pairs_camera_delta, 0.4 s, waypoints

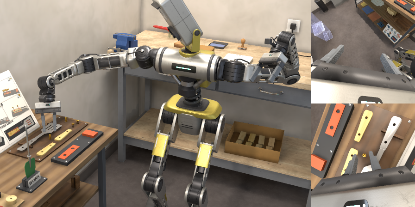R -473 114 1904, 8 100 -3, -97 7 -22, 34. L 437 -101 1762, -54 82 -20, -43 -7 90, 110. Base. Camera 960, 3 -91 -41

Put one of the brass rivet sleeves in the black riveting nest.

R: position x=-2 y=+21 z=+10 rotation rx=+0.3 ry=+0.3 rz=+0.2 | L: position x=+0 y=+0 z=+0 | base forward=+0 left=+0 turn_left=+0.0
